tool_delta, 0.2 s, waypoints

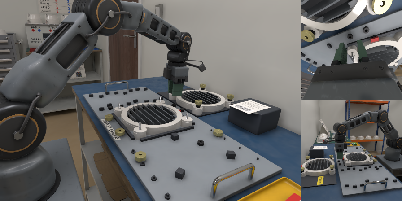R 103 251 779, 0 100 -1, 31 0 -95, 31. Base. Camera 1129, 1 35 94, 100 -3 0

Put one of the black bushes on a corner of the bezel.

R502495519500501488500 B500500500
